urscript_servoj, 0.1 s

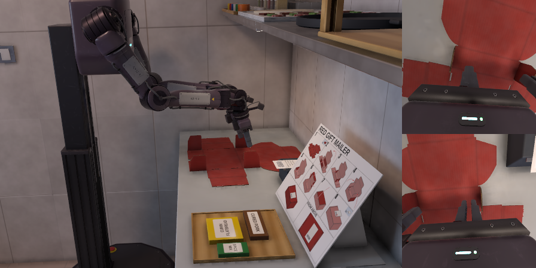R joints 28 -7 -28 57 -4 -71 30, 598 -12 97, 26 1 -97, 5 -100 0, 10. L joints 18 -8 -12 68 25 -72 -1, 581 129 85, 24 1 -97, 18 -98 3, 0. Torso joints 903. Base. Camera 347 -1557 680, 3 94 -33, 100 -4 -3
servoj([0.4956, -0.1161, -0.4963, 0.9923, -0.0653, -1.2471, 0.5257]) # right
rq_move(231) # right
servoj([0.3152, -0.1336, -0.2097, 1.1837, 0.4339, -1.2571, -0.0104]) # left
rq_move(255) # left
set_torso([0.903])
set_base([0.000, 0.000, 0.0000])

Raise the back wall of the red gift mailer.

servoj([0.5732, -0.1400, -0.3611, 0.8782, -0.1360, -1.3224, 0.4727]) # right
rq_move(174) # right
servoj([0.3422, -0.1386, -0.2054, 1.1886, 0.5155, -1.3443, 0.0535]) # left
rq_move(225) # left
